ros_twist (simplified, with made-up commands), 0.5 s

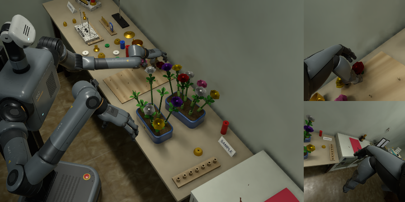R 500 -175 1260, 0 0 -100, 100 0 0, 96, tips 17 -13 122, 29 106 123, 6 107 125, -18 107 121. L 510 668 821, 23 22 -95, -71 -63 -31, 60, tips 17 -9 124, 27 -85 125, 6 -85 125, -13 -40 67. Base. Camera 758 -931 2333, -12 64 -76, 98 19 1

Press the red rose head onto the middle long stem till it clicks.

right_twist: {linear: {x: 0.000, y: 0.000, z: 0.000}, angular: {x: 0.00, y: 0.00, z: 0.00}}
right_gripper: {position: 0.096}
right_thumb: {thumb_x: 0.000, thumb_y: 0.000, thumb_z: 0.000}
right_index: {index_x: 0.000, index_y: 0.000, index_z: 0.000}
right_middle: {middle_x: 0.000, middle_y: 0.000, middle_z: 0.000}
right_ring: {ring_x: 0.000, ring_y: 0.000, ring_z: 0.000}
left_twist: {linear: {x: 0.009, y: 0.006, z: -0.032}, angular: {x: 0.00, y: 0.00, z: 0.00}}
left_gripper: {position: 0.059}
left_thumb: {thumb_x: 0.000, thumb_y: -0.003, thumb_z: 0.000}
left_index: {index_x: 0.000, index_y: 0.002, index_z: 0.000}
left_middle: {middle_x: 0.000, middle_y: 0.004, middle_z: 0.000}
left_ring: {ring_x: 0.000, ring_y: 0.000, ring_z: 0.000}
cmd_vel: {linear: {x: 0.000, y: 0.000}, angular: {z: 0.000}}
